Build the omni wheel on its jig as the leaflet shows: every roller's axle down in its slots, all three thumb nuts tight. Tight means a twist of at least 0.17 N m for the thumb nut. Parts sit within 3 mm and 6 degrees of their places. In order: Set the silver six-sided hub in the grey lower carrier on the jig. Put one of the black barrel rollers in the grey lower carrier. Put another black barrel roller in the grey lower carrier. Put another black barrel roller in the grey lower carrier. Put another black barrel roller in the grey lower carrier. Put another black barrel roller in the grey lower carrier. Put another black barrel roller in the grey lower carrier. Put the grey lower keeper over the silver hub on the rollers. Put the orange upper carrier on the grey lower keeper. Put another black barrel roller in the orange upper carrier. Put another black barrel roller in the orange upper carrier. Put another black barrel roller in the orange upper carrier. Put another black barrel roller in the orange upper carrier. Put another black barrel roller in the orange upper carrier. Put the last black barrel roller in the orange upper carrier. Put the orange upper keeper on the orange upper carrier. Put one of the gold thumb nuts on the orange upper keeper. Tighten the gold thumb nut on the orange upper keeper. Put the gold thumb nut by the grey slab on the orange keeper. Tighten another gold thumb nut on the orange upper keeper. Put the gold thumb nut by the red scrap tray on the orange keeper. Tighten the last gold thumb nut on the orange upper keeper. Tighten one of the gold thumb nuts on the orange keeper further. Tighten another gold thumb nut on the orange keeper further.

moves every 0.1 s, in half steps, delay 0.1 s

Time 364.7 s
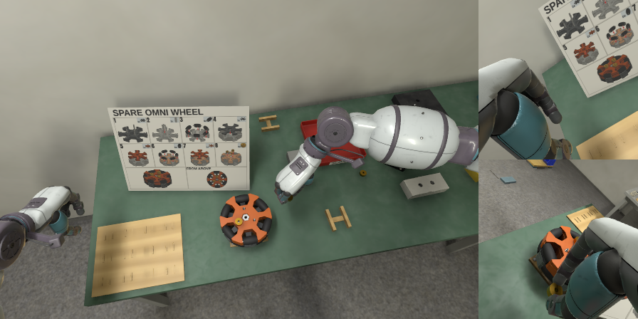C559 R529696333498600499418498442005t521540653i524576655m509555579e659640322 L391676310500600500513500401014t521466653i523418655m508446593e395628170

R401500443500490500500e412494528
R411510450499492502500e422504523
R438520464499494502500e441508515
R464522478499496502500
R485512491
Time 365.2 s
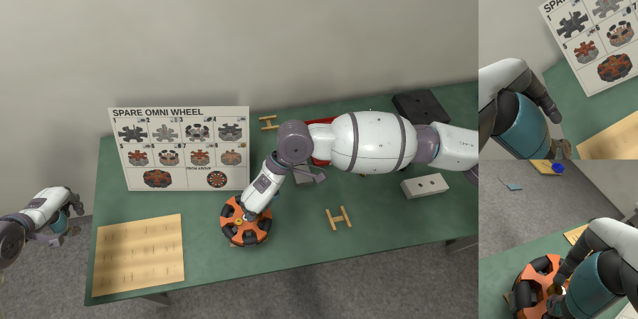C559 R507698321499600499423498436005t521540653i524576655m509555579e638638329 L391677310500600500513500401014t521466653i523418655m508446593e395628170

hold
R500500500
hold
hold
R498504499
R497508498
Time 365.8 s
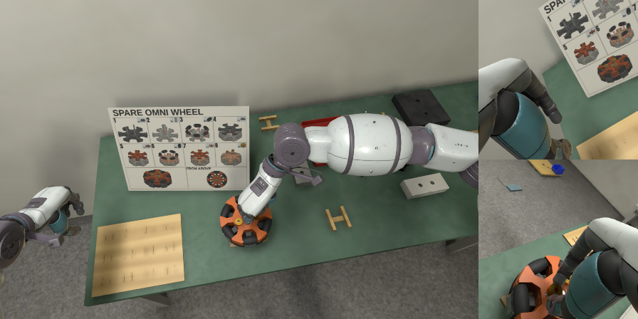C559 R506699320498600498423497436005t521540653i524576655m509555579e636640329 L391677310500600500513500401014t521466653i523418655m508446593e395628170

R495510497
R496510500
R498510499
R500510500
R500510500
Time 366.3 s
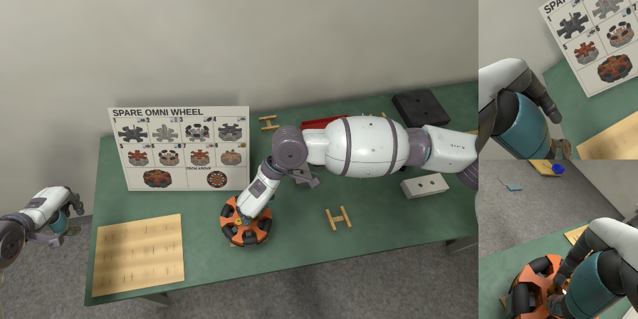C559 R505701319498600498423497436005t521540653i524576655m509555579e635641329 L391677310500600500513500401014t521466653i523418655m508446593e395628170

R500510500
hold
R500500500
hold
hold
hold
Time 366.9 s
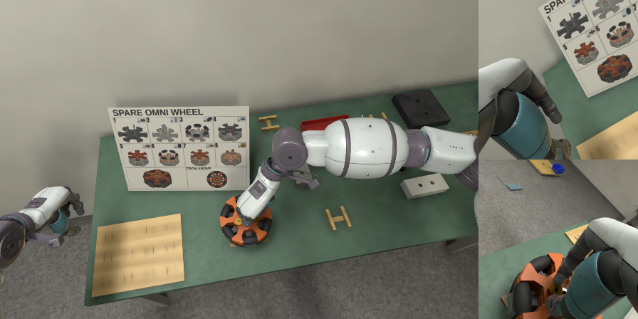C559 R505702319498600498423497436006t521539653i524576655m509555580e635642329 L391677310500600500513500401014t521466653i523418655m508446593e395628170

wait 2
Rt501505499i501495499m500500501
Rt500497500i500503500m500500502
Rt499495500i501505500m500500503
Rt494497500i505503500m500500504
Rt489502500i511499500
Rt486507500i513494500m500500503
Rt489508500i511492500
Rt496508500i504492500m500500502
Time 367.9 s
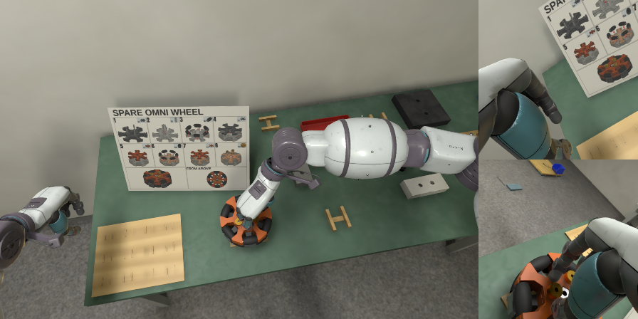C559 R505703319498600498423497436007t510538653i535577655m509555584e635642329 L391677310500600500513500401014t521466653i523418655m508446593e395628170

Rt503508500i497492499
Rt507509499i494491498
Rt508505500m500500501
Ri496495498
Rt507503499
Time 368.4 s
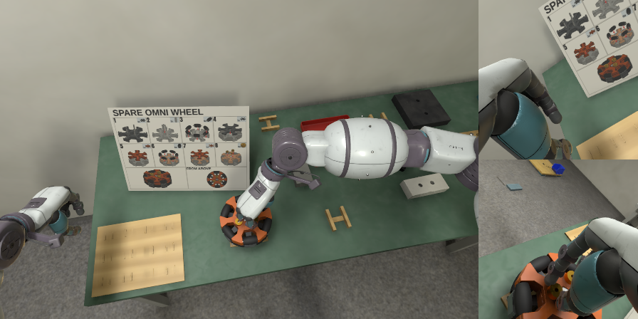C559 R505703319498600498423497436000t508547653i537569655m509555587e635642329 L391677310500600500513500401014t521466653i523418655m508446593e395628170

Rt508503499i495496498
Rt510503498i495496497m500500501
Rt511504498i494496497
Rt511505498i494495497
R500498500t511506498i495493497
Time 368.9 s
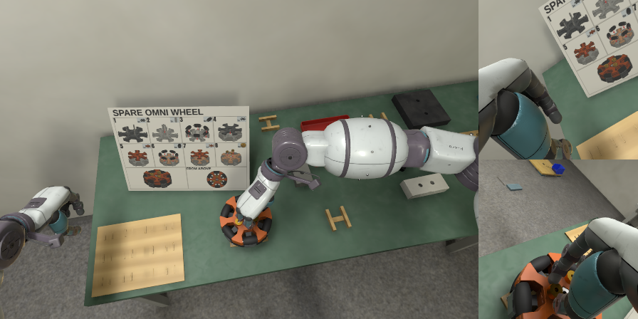C559 R505703319498600498423497436002t513542653i531574655m509555588e635642329 L391677310500600500513500401014t521466653i523418655m508446593e395628170

Ri496493498
Rt504499500i497500500
Rt502496500i499503500
Rt502495500i501504500
Rt498497500i503503500
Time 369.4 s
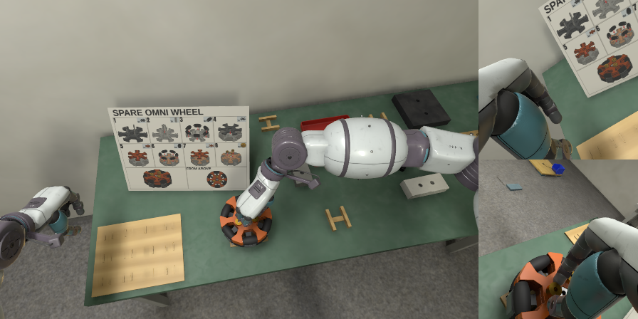C559 R505703319498600498423497436007t520538653i523577655m509555588e635642329 L391677310500600500513500401014t521466653i523418655m508446593e395628170

Rt492501500i509500500
Rt486505500i512495500
Rt486508500i512492500
Rt493508500i507492500
Rt501509500i500492499
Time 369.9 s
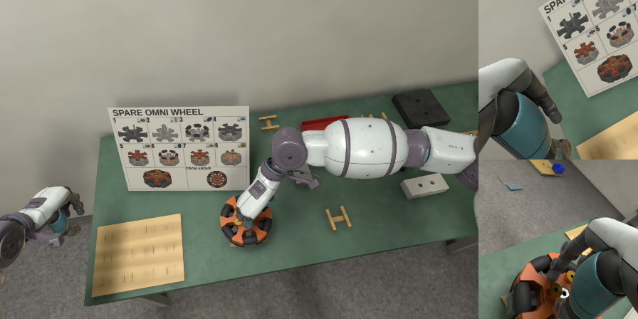C559 R505703319498600498423497436003t505541653i539574655m509555588e635642329 L391677310500600500513500401014t521466653i523418655m508446593e395628170

Rt507509499i496492498
Rt507508499i494492498
Rt507504499i495494498
Rt508503500i496495498
Rt509503499i496495497
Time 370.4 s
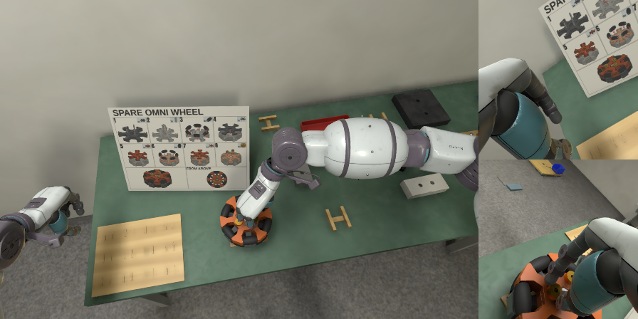C559 R505703319498600498423497436000t508547653i536571655m509555588e635642329 L391677310500600500513500401014t521466653i523418655m508446593e395628170

Rt509503499i495495497
Rt509503498i494495497
Rt510504498i494494497
Rt510505498i495494498
Rt509506498i496493498
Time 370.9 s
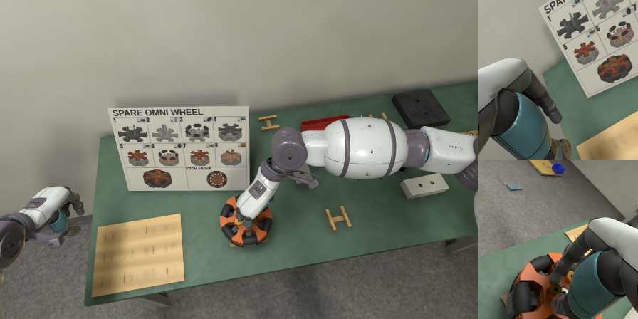C559 R505703319498600498423497436002t515542653i529575655m509555588e635642329 L391677310500600500513500401014t521466653i523418655m508446593e395628170

hold
Rt503498500i498502500
Rt501495500i499505500
Rt499496500i501504500
Rt494499500i506501500
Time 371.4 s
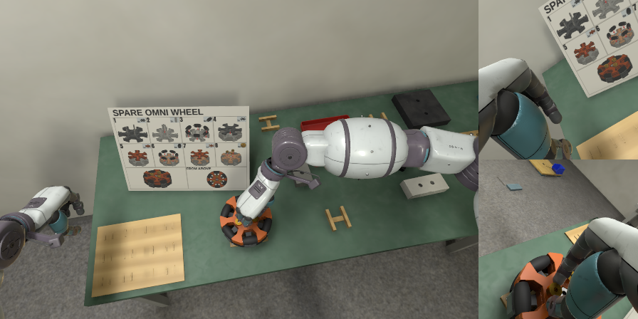C559 R505703319498600498423497436010t521537653i524579655m509555588e635642329 L391677310500600500513500401014t521466653i523418655m508446593e395628170

Rt488503500i511497500
Rt486508500i513493500
Rt490509500i509492500
Rt498508500i503492499
Rt505508499i497492498
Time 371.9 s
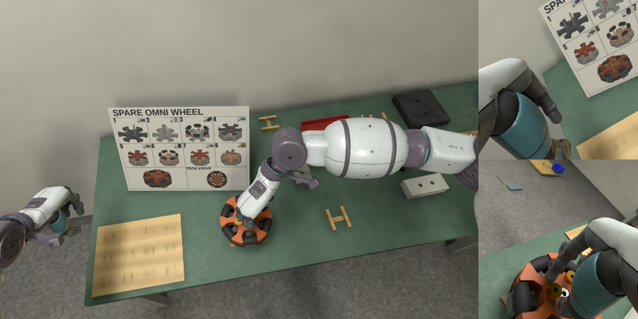C559 R505703319498600498423497436002t505542653i539573655m509555588e635642329 L391677310500600500513500401014t521466653i523418655m508446593e395628170

Rt508508499i495492498
Rt507504500i496494499
Ri496495498
Rt507503500i495496498
Rt508503499
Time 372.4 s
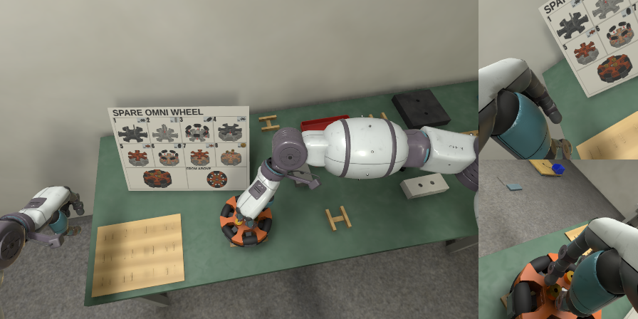C559 R505702319498600498423497436000t509546653i536569655m509555588e635642329 L391677310500600500513500401014t521466653i523418655m508446593e395628170

Rt510503498i495496497
Rt510504498i494495497
Rt511505498i494495497
Rt511506498i495494498
Ri497493498
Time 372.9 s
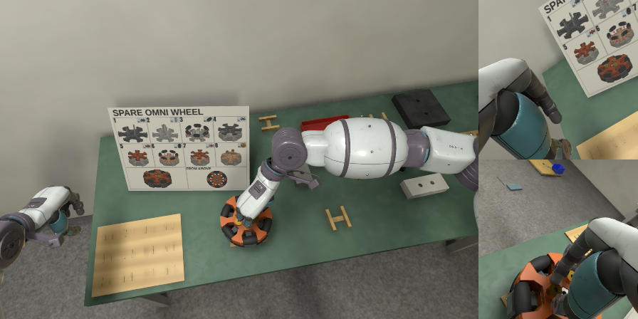C559 R505703319498600498423497436003t515541653i528575655m509555588e635642329 L391677310500600500513500401014t521466653i523418655m508446593e395628170

Rt504499500i498501500
Rt502496500i499504500
Rt501495500i500504500
Rt497497500i504502500
Rt490501500i509499500
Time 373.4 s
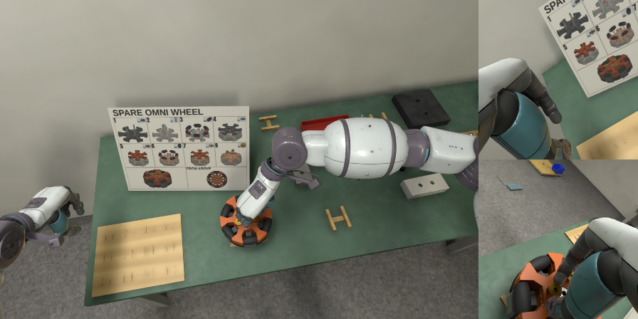C559 R505703319498600498423497436010t521536653i524579655m509555588e635642329 L391677310500600500513500401014t521466653i523418655m508446593e395628170

Rt486506500i513494500
Rt488509500i512492500
Rt495509499i506492499
Rt502509499i499492498
Rt507509499i495492498
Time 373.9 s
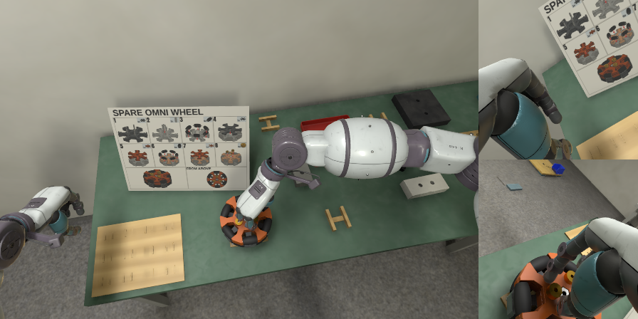C559 R505703319498600498423497436000t505543653i540572655m509555588e635642329 L391677310500600500513500401014t521466653i523418655m508446593e395628170

Rt508505500i495494498
Ri495494499
Rt507503500i495495498
Rt508503500i495495498
Rt509503499i495495497
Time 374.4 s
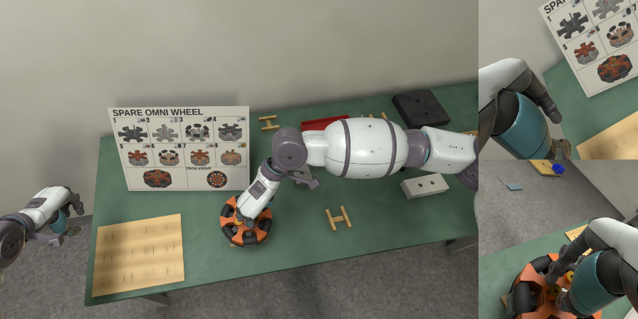C559 R505702319498600498423497436000t509546653i535571655m509555588e635642329 L391677310500600500513500401014t521466653i523418655m508446593e395628170

Rt510504498i494495497
Rt510504498i494494497
Rt510505498i495493498
Rt509507498i497493498
Rt504499500i497500500
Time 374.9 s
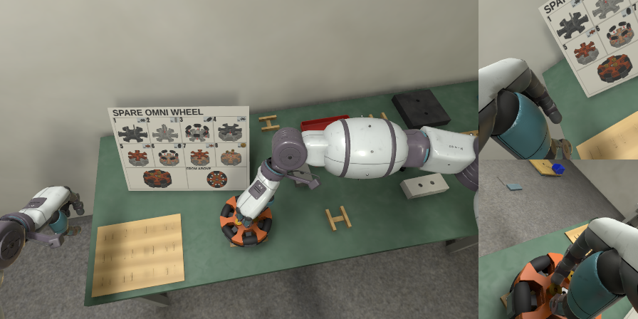C559 R505703319498600498423497436004t517541653i526575655m509555588e635642329 L391677310500600500513500401014t521466653i523418655m508446593e395628170

Rt502497500i498503500
Rt501495500i499505500
Rt499497499i503503499
Rt493500500i508500500
Rt487505500i512496500
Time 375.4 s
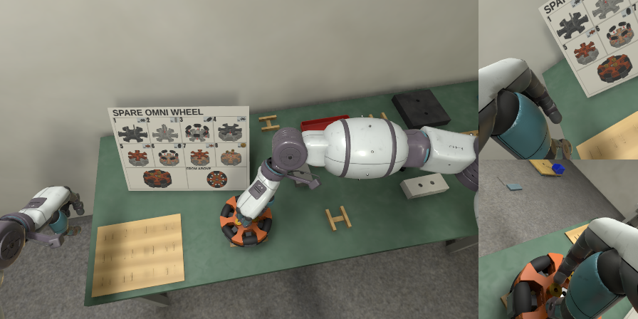C559 R505703319498600498423497436011t520536653i524580655m509555588e635642329 L391677310500600500513500401014t521466653i523418655m508446593e395628170

Rt486508500i513493500
Rt491508500i508492500
Rt499508499i501492499
Rt506509499i496491498
Rt508509499i495492498
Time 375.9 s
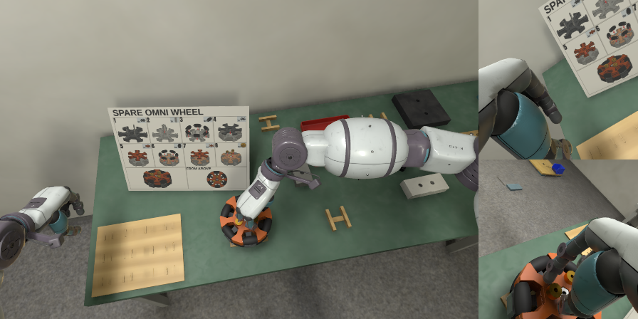C559 R505703319498600498423497436000t505545653i539570655m509555588e635642329 L391677310500600500513500401014t521466653i523418655m508446593e395628170

Rt507504500i496495498
Rt507503500i496495498
Rt508502500i496496498
Rt509502499i495496498
Rt510503499i494496498
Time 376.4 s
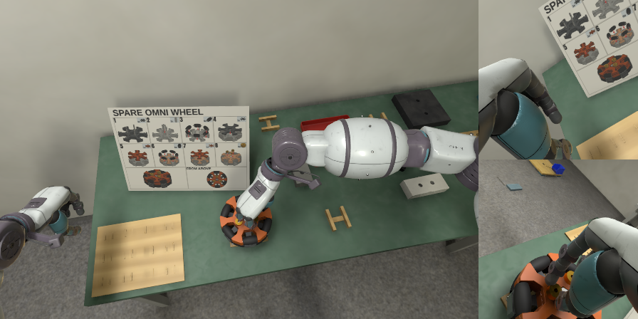C559 R505702319498600498423497436000t509546653i536571655m509555588e635642329 L391677310500600500513500401014t521466653i523418655m508446593e395628170

Rt510504498i493495497
Rt511505498i494495497
Rt510506498i495493498
R500500500t509507498
Rt503498500i498501500
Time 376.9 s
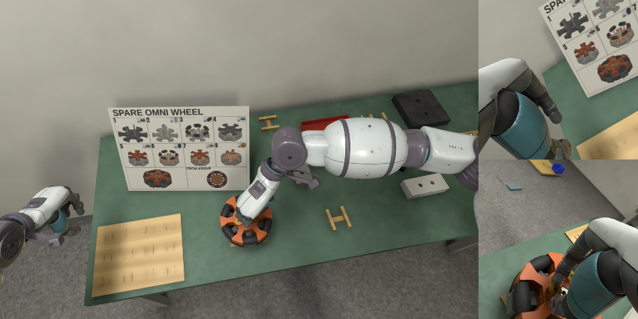C559 R505703319498600498423497436004t519540653i525576655m509555588e635642329 L391677310500600500513500401014t521466653i523418655m508446593e395628170

Rt502495500i500504500
Rt500496500i501505500
Rt495498500i505502500
Rt489503500i511498500
Rt486507500i513493500
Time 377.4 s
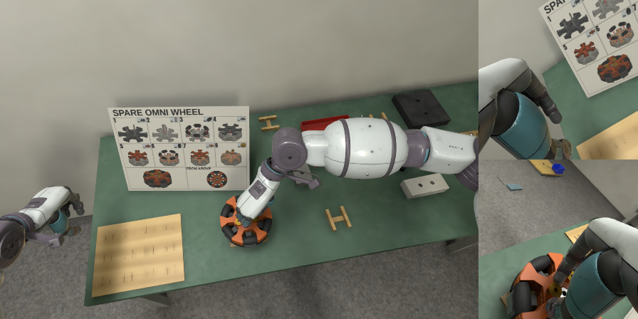C559 R505703319498600498423497436011t517536653i527580655m509555588e635642329 L391677310500600500513500401014t521466653i523418655m508446593e395628170

Rt489508500i511492500
Rt496508500i504493499
Rt504509499i498492498
Rt507509499i494491498
Rt508505499i495493498
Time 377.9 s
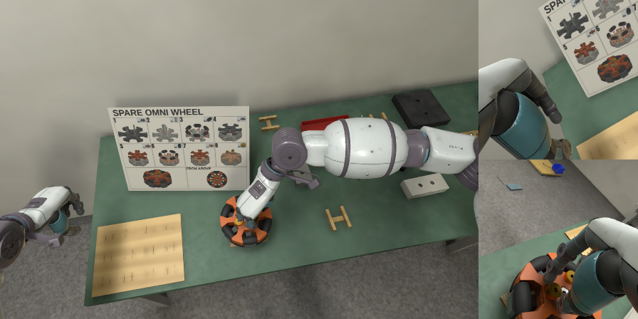C559 R505703319498600498423497436000t506546653i539570655m509555588e635642329 L391677310500600500513500401014t521466653i523418655m508446593e395628170

Rt507503500i496494498
Rt508502500i496495498
Rt508503499i495495497
Rt509503499i494495497
Rt510503498i494495497
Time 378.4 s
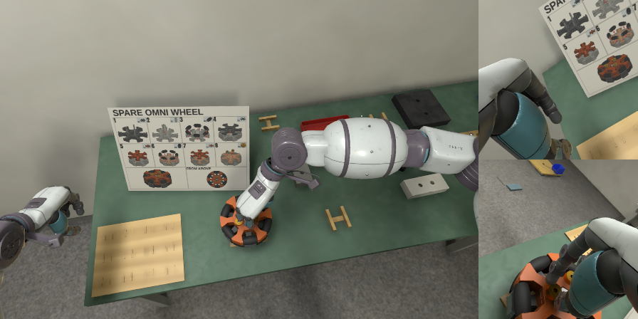C559 R505703319498600498423497436000t510545653i535572655m509555588e635642329 L391677310500600500513500401014t521466653i523418655m508446593e395628170

Rt510504498i494494497
Rt510505498i495493498
Rt508507498i496493498
Rt503499500i497500500
Rt502497500i499503500
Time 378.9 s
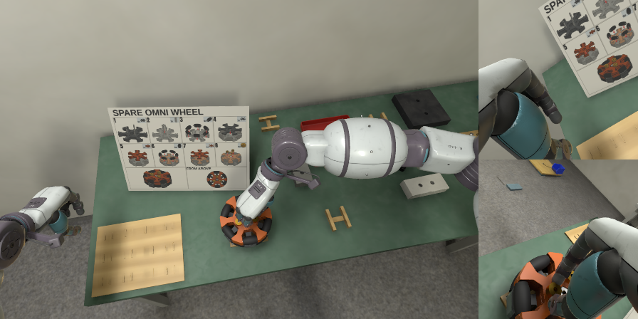C559 R505703319498600498423497436005t519540653i525576655m509555588e635642329 L391677310500600500513500401014t521466653i523418655m508446593e395628170

Rt501495500i500505500
Rt498497500i503503500
Rt492500500i509500500
Rt486505500i513495500
Rt486509500i512492500
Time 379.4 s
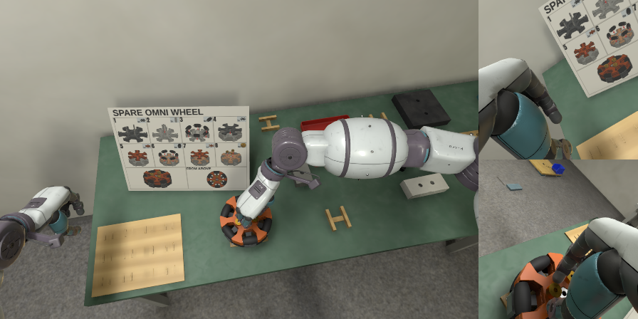C559 R505703319498600498423497436011t517535653i528580655m509555588e635642329 L391677310500600500513500401014t521466653i523418655m508446593e395628170

Rt493509499i507492499
Rt501509499i500492498
Rt506508499i495492498
Rt507508499i494492498
Rt507503500i496495499
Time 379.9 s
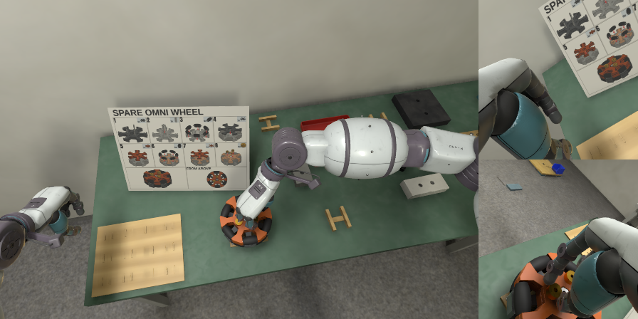C559 R505703319498600498423497436000t507548652i538569654m509555588e635642329 L391677310500600500513500401014t521466653i523418655m508446593e395628170

Rt507503500i496495498
Rt508502500i496496498
Rt509502499i495496498
Rt510503499i494496498
Rt511504498i494495497
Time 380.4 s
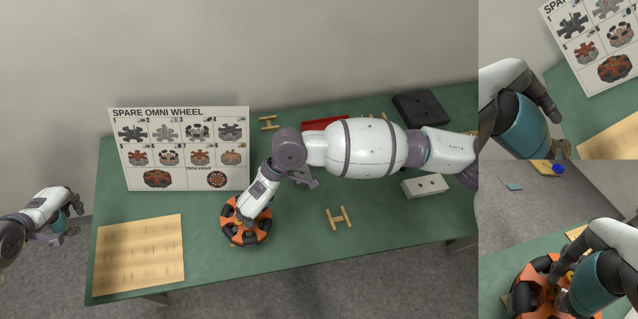C559 R505703319498600498423497436000t511544653i532573655m509555588e635642329 L391677310500600500513500401014t521466653i523418655m508446593e395628170

Rt511505498i495494497
Rt510506498i496493498
hold
Rt503497500i499502500
Rt501495500i500505500
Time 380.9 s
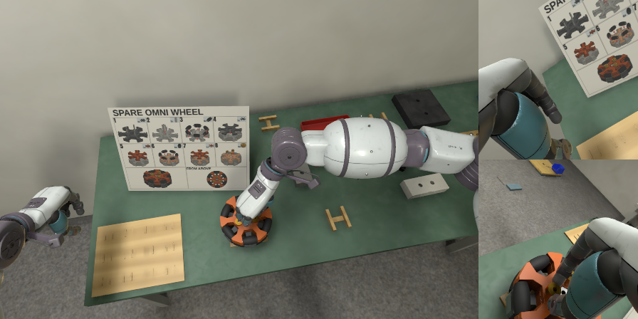C559 R505703320498600498423497436005t520540653i524576655m509555588e635642329 L391677310500600500513500401014t521466653i523418655m508446593e395628170

Rt500495500i502504500
Rt494499500i506501500
Rt488503500i511497500
R500502500t486508500i513493500
Rt490509500i509492500
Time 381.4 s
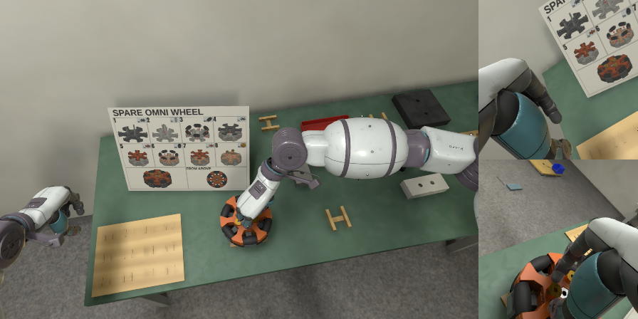C559 R505703319498600498423497436010t514536653i531579655m509555588e635642329 L391677310500600500513500401014t521466653i523418655m508446593e395628170

Rt498508500i503492499
Rt505509499i497492498
Rt507509499i494491498
Rt507504500i495494498
Rt507503500
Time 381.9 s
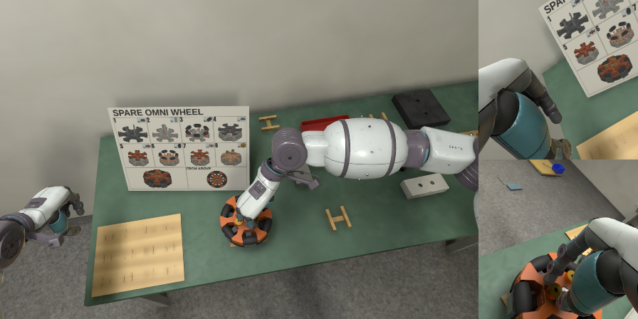C559 R505703319498600498423497436000t507547653i537570655m509555588e635642329 L391677310500600500513500401014t521466653i523418655m508446593e395628170

Rt508503499i496495497
Rt509503499i495495498
Rt509503498i494495497
Rt510504498i494495497
Rt510505498i494494497
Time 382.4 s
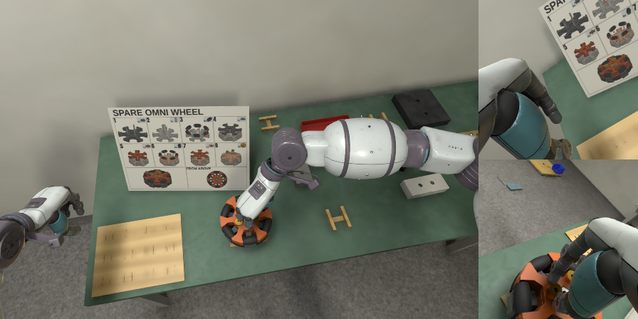C559 R505703319498600498423497436000t512543653i533573655m509555588e635642329 L391677310500600500513500401014t521466653i523418655m508446593e395628170

Rt509506498i494493498
Rt508507498
Rt503499500i498501500
Rt502496500i500504500
Rt501495500i501504500
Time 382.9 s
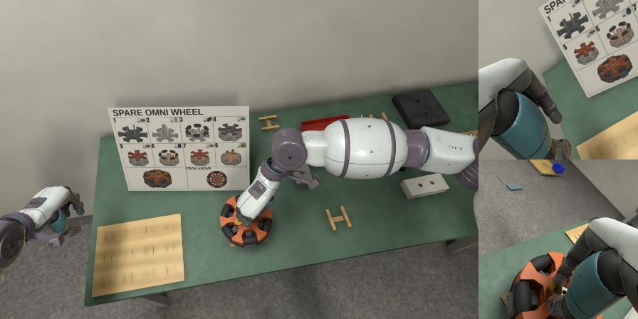C559 R505703319498600498423497436006t520539653i524576655m509555588e635642329 L391677310500600500513500401014t521466653i523418655m508446593e395628170

Rt496497500i504502500
Rt490501500i510499500
Rt486506500i513494500
Rt487509500i511492500
Rt494509499i505492499
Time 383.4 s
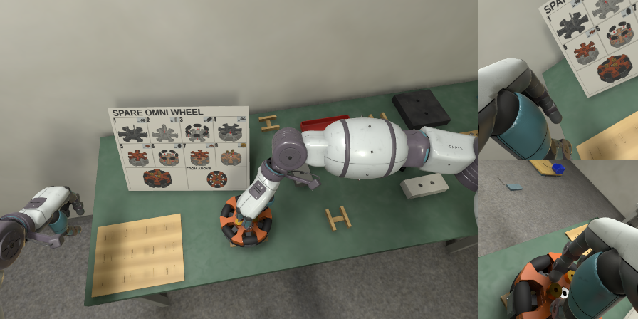C559 R505703319498600498423497436006t509539653i537576655m509555588e635642329 L391677310500600500513500401014t521466653i523418655m508446593e395628170

Rt502509499i498492498
Rt507509499i495492498
Rt508505500
Rt507503500i496495498
Rt507503500i496495498
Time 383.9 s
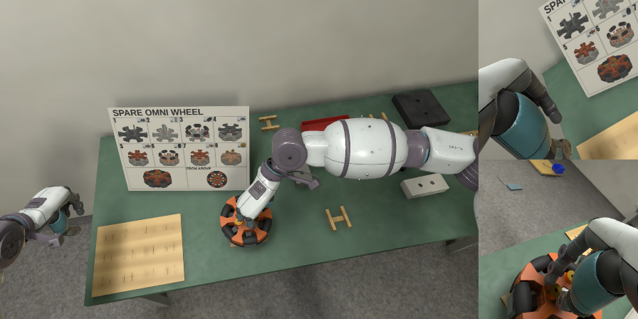C559 R505703319498600498423497436000t508547653i537569655m509555588e635642329 L391677310500600500513500401014t521466653i523418655m508446593e395628170

Rt508502499i495496498
Rt509503499i495496498
Rt510503499i494496498
Rt511504498i494495497
Rt511505498i495494497
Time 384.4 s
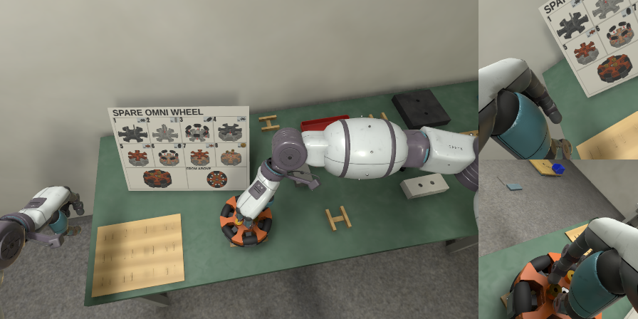C559 R505703319498600498423497436002t513542653i530574655m509555588e635642329 L391677310500600500513500401014t521466653i523418655m508446593e395628170

Rt510506498i496493498
Rt505499500i497500500
Rt503497500i499502500
Rt501495500i500504500
Rt499497500i502503500
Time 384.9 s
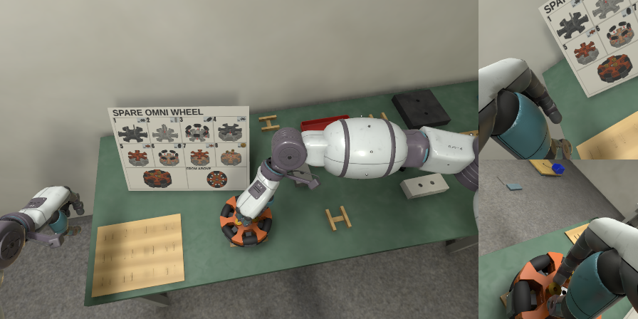C559 R505703319498600498423497436008t520538653i524577655m509555588e635642329 L391677310500600500513500401014t521466653i523418655m508446593e395628170

Rt493500500i508501500
Rt487504500i512496500
Rt486508500i513493500
Rt491508500i507492500
Rt499508500i501492499
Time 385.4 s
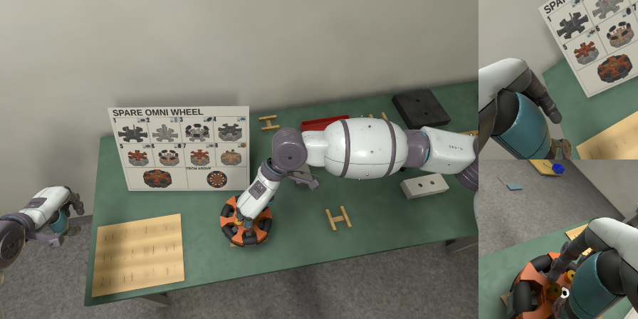C559 R505703319498600498423497436005t508539653i537576655m509555588e635642329 L391677310500600500513500401014t521466653i523418655m508446593e395628170

Rt506509499i496491498
Rt508509499i495491498
Rt507504500i495494498
Rt507503500
Rt508503499i496495497
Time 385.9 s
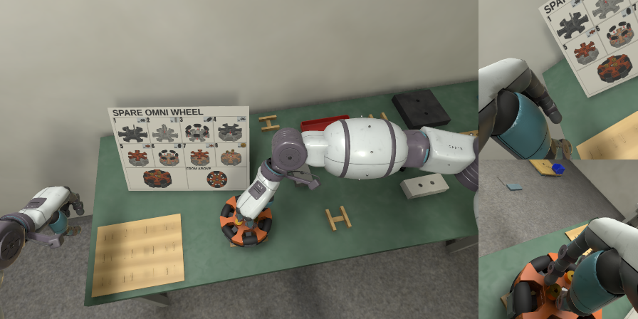C559 R505703319498600498423497436000t508547653i536570655m509555588e635642329 L391677310500600500513500401014t521466653i523418655m508446593e395628170

Rt509503499i495495497
Rt510503498i494495497
Rt510503498i494494497
Rt510505498i494493497
Rt509506498i495493497
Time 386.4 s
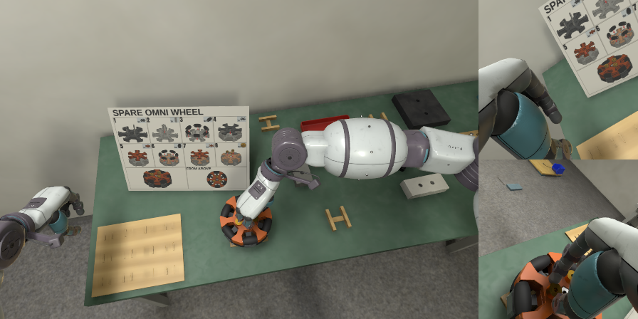C559 R505703319498600498423497436002t514542653i530575655m509555588e635642329 L391677310500600500513500401014t521466653i523418655m508446593e395628170

Rt508507498i497493498
Rt503498500i498501500
Rt501495500i500504500
Ri501504500
Rt495498500i505502500
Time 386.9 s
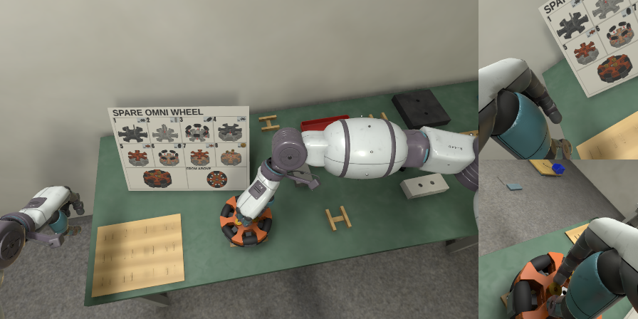C559 R505703319498600498423497436009t521537653i524578655m509555588e635642329 L391677310500600500513500401014t521466653i523418655m508446593e395628170

Rt489503500i511498500
Rt486507500i514494500
Rt489508500i511492500
Rt496508499i503492499
Rt503509499i497492498
